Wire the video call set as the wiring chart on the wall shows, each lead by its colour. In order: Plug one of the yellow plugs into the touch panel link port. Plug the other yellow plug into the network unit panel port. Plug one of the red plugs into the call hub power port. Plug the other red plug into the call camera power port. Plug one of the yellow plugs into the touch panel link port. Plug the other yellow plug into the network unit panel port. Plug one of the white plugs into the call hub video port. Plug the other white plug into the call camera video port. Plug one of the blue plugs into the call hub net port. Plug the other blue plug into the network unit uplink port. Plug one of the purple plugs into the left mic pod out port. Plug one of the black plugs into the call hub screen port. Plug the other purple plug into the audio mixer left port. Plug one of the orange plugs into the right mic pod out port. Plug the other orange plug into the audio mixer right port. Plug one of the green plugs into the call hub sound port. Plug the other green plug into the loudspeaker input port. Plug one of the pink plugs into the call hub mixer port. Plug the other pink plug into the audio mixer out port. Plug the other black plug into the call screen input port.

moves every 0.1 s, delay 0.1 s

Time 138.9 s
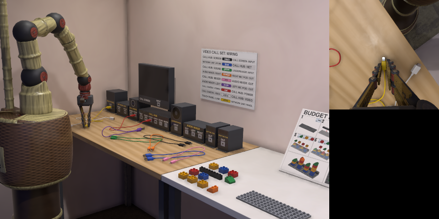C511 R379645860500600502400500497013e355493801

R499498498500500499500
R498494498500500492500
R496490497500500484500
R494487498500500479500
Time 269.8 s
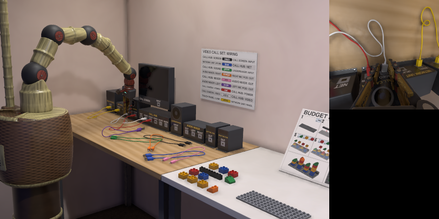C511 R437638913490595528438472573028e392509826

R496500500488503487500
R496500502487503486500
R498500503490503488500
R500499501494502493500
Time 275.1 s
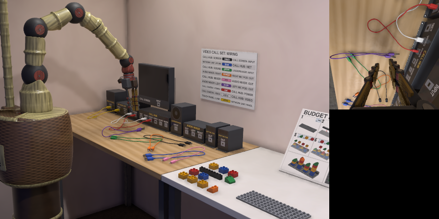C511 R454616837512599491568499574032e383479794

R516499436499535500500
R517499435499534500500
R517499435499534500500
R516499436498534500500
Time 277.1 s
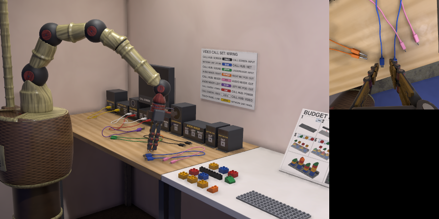C511 R485636726481598495531501405035e418501744

hold
Re498506500
hold
hold
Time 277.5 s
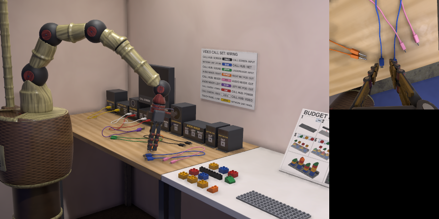C511 R485636726481598494531500405035e418502744

hold
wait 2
R498499502
hold
hold
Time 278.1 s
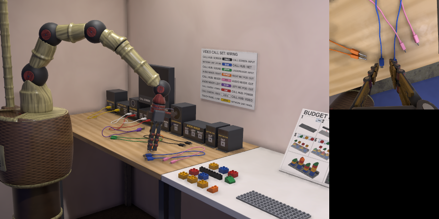C511 R485636726481598494531500405035e417502744

hold
R498510504500502499493
R497522508
R497524507500502500500
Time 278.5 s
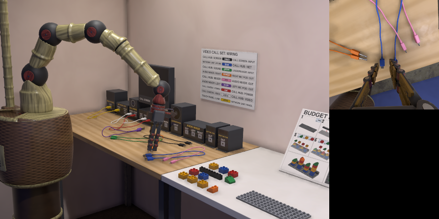C511 R485638727482598494530500405035e418503744

R500516503
R499507500
R498501500500500499470
hold
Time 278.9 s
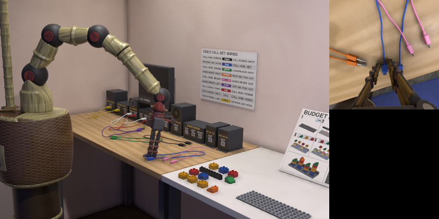C511 R484646729482598495528500404027e420507745

hold
hold
R498500501
hold
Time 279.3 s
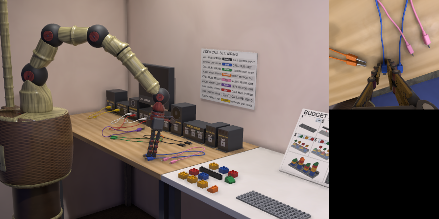C511 R484646729482598494528500404018e420507745

R498497501
R498484501
R500467500500498500500
R503452498500492500500
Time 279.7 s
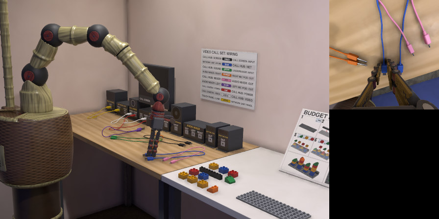C511 R484644729482598495528500404018e419506745

R506445496500484501500
R511438495499477501500e488478505
R514434494499472501500e487477506
R514431494500469501500e487477505
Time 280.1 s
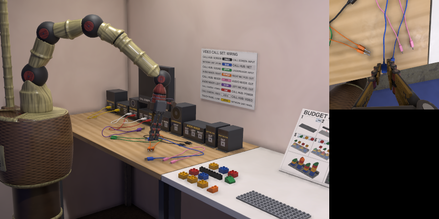C511 R488622727484598490549499413018e413494747

R514430493500467501500
R512433493499466501500
R510435495499466500500
R508438496500466500500
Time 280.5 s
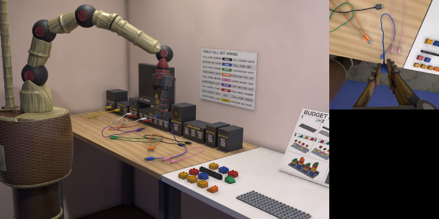C511 R494593725490598484584499446018e405482749

R506441496500466501500
R505444496499467501500
R504446496499467500500
R504446497500466500500
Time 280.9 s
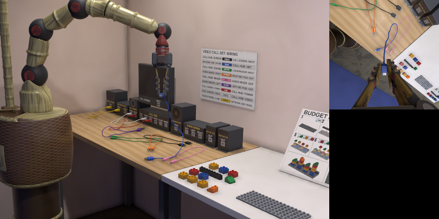C511 R498567723499598481600500495018e397473750

R504446497500466500500
R503445497499466500500
R503445497499467500500
R503442497500473500500
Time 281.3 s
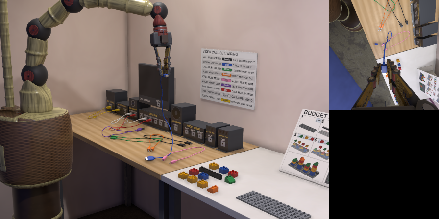C511 R500544722509598483589500545018e390466750

R502441497500480501500
R501444498500488501500
R499448500500494500500
R498450501
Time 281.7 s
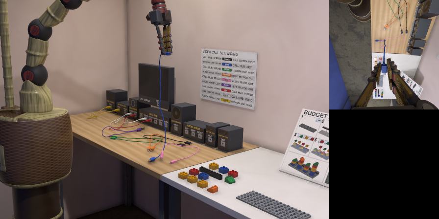C511 R502520721514598487571500571018e390463749

R497450501
R498452500
R498455500
R498465500
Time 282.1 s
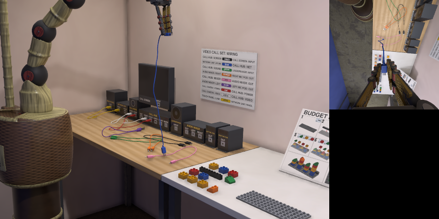C511 R502498721514598487569499572018e394462748

R498475500
R498487500
hold
hold
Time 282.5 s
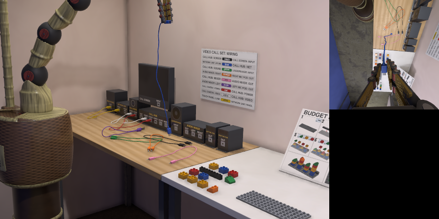C511 R502487721514598487569500572018e399464747

hold
hold
hold
R495502504
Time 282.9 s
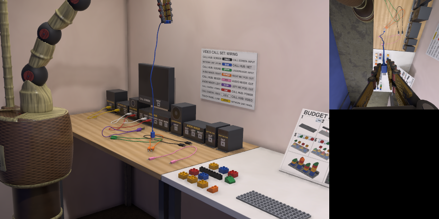C511 R502487721514598487569500572018e399464747

R491505510500499500500
R484502518
R479499524500498500500
R477497528500497500500
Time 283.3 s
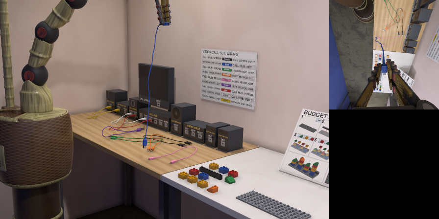C511 R499489725514598487569500573018e393461750

R477498529500497500500
R477498529500498500500
R475498531501498500500
R470498538501497500500
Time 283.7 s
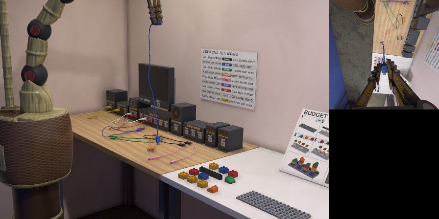C511 R489489737515598486566500575018e380455755

R464498546501496500500
R459497553501495501500e464494512
R456497557501495501500
R456498558501495501500
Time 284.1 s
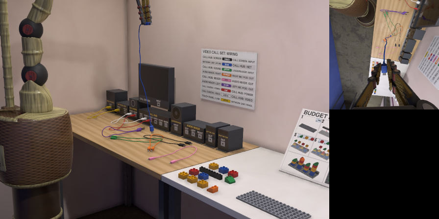C511 R474489756516598487561500579018e363451760

R456498557501495501500
R456499557501495501500
R456499558502495501500
R455498558502495501500
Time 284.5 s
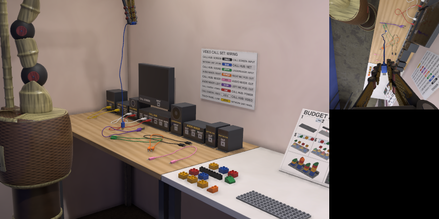C511 R455489781517598488555501583018e346449762

R455498558502495502500
R456499558502495502500
R457499558501495501500
R456499558501495501500
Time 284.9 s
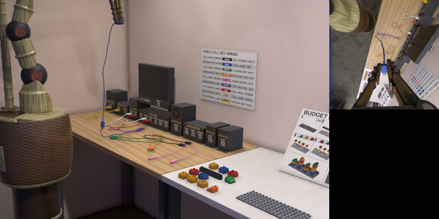C511 R435489807518598489549500587018e338449760

R456499558502495502500
R456499558502495502500
R457498558502495502500
R457499558501495501500
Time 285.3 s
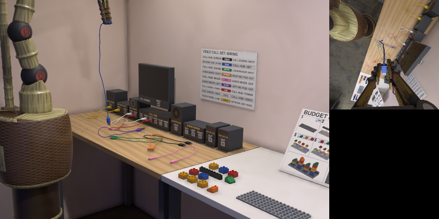C511 R416490832519598491542501591018e339448761

R456499557501495501500
R456499557502495502500
R457499557502495502500
R459499553501496501500
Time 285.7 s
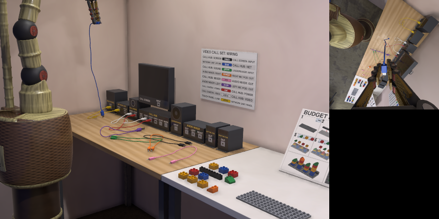C511 R397490857519598492535501594018e342449770

R463499548501496501500
R469499540501496502500
R474499533501497501500
R478499529501497501500
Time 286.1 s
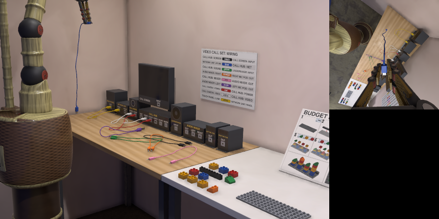C511 R380490878519598493529501596018e344451785

R479500528501497501500
R479510527
R481522525501498500500
R486529518
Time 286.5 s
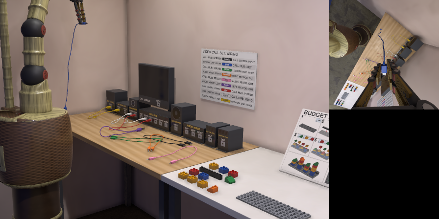C511 R370492891519598494526500597018e343453796

R491529510
R496517503501499501500
hold
R500498497
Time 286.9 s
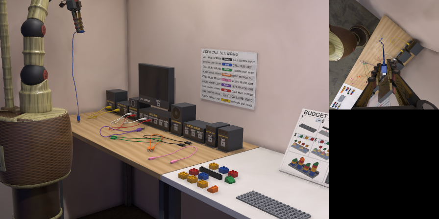C511 R365504898519598495524500597018e342455798

hold
hold
R510510497500499500500
R521524493500498500500
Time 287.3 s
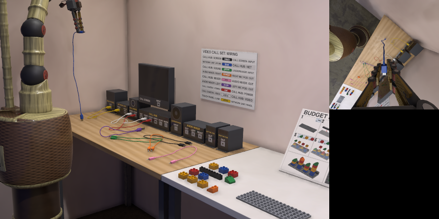C511 R365504897519598495524500597018e342455798

R531537489500497500500
R536543488500496499500
R538547488500496499500
R538548488501496499500
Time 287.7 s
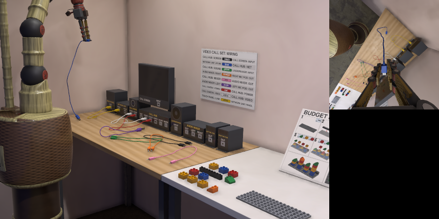C511 R378519894519598496520501598018e345455794

R538550488501495500500
R538552487500493500500
R537553488500491499500
R536555489501490499500
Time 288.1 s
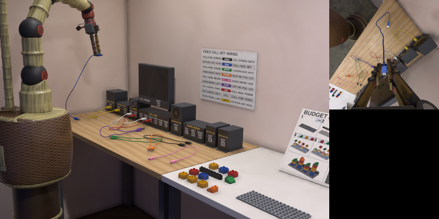C511 R395542890518598497512501599018e349458794

R535557489501488499500
R534559488501486499500
R532561489500483499500
R531562489500482499500
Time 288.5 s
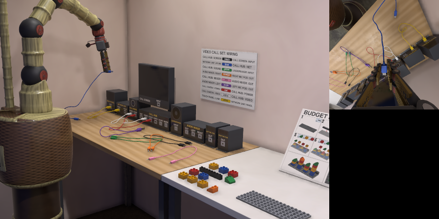C511 R410567886518598501494500600018e355462797

R531563490501481499500
R531563490501481499500
R530564489501481499500
R530564489501480499500
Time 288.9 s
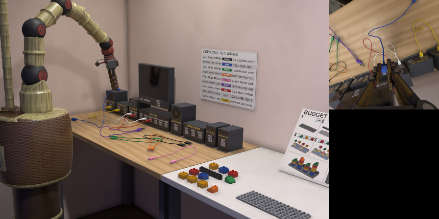C511 R424595882517598505467500594018e365470803

R531562491501481499500
R530560493500483499500
R527554500500488498500
R524546507501494498500
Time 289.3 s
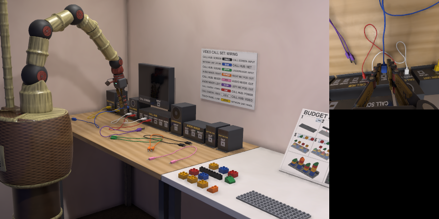C511 R437623879515598510443500582018e380483812

R520530512
R517517512501499499500
R514506510
R511501507
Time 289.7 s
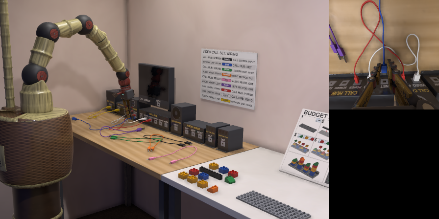C511 R447639884515598511438501578018e389497820

R507497505
R504497502
hold
hold
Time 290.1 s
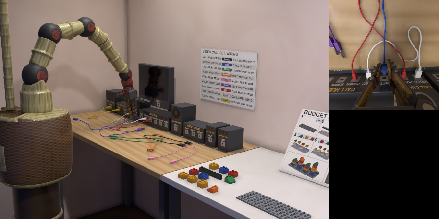C511 R450639887515598512438500578018e390498820

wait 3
R500498497
R501498497
hold
hold
